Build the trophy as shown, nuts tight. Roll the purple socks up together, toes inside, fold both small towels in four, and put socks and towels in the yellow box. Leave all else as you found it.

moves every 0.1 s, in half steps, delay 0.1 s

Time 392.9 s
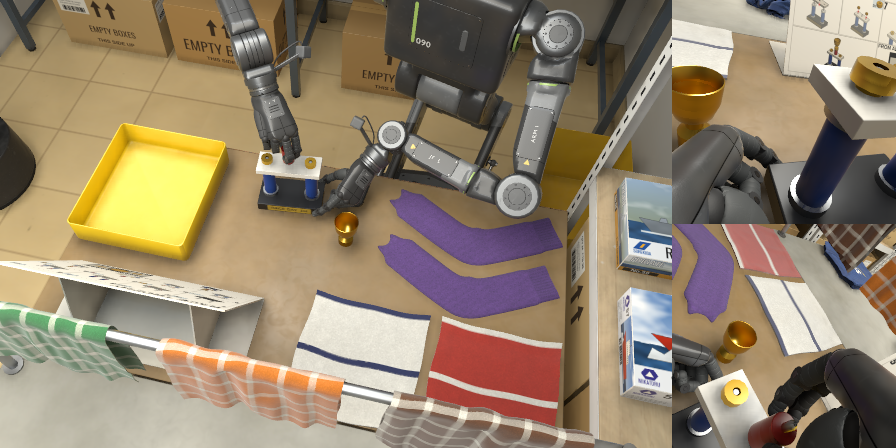C558 R473750455501600498543498410017t515530624i524564625m507562625r490543556l478541551e436690550 L491791453424564509511500599050t515496625i515408626m506455563r490457556l478458551e598763436

R503496501
R503502501t503526490
R503506501
R503506501t503527490i498488496m499485493e501498497
R503508501t503528490i498487496e500496500
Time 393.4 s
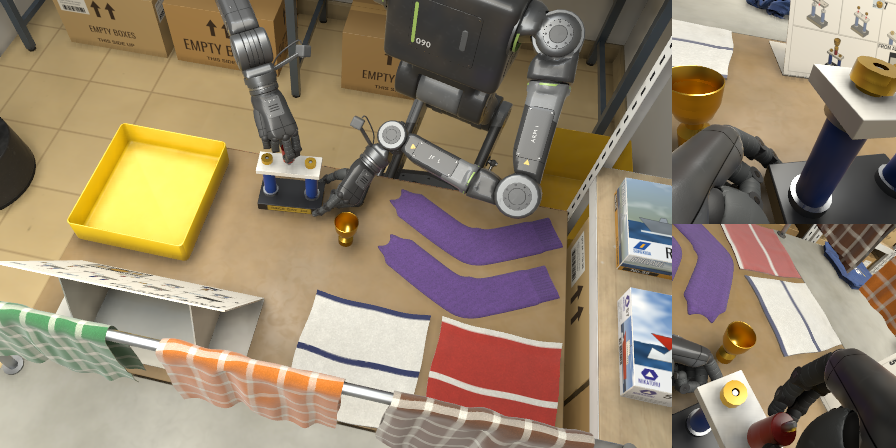C558 R473749455501600498543498410017t515530624i524564625m507562625r490543556l478541551e436690550 L491791453424564509511500599050t515496625i515408626m506455563r490457556l478458551e598763436

R503508501t503528489
R503508501t503529489
R503506501t503529488i497486495m498484492
R503504501t504530488
R503504501m498483492
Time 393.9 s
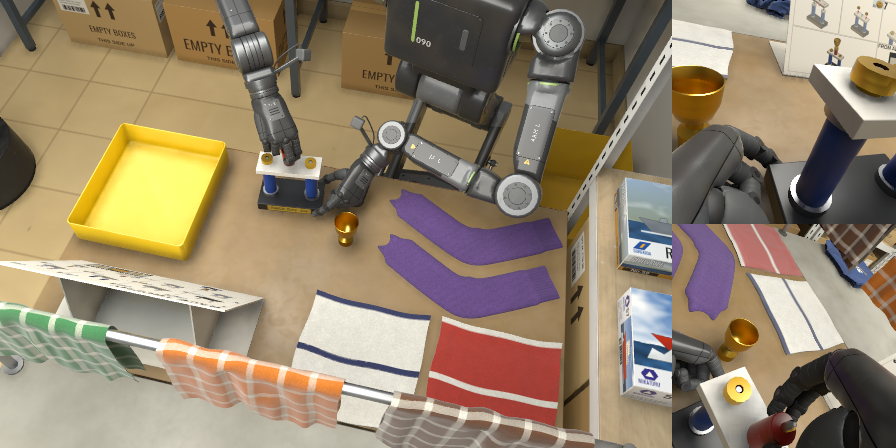C558 R473752455501600498543498410017t515530624i525563625m507562625r490543556l478541551e436690549 L491791453424564509511500599050t515496625i515408626m506455563r490457556l478458551e598762436

Rt504531488i497485495
hold
hold
R503498501
R503500501
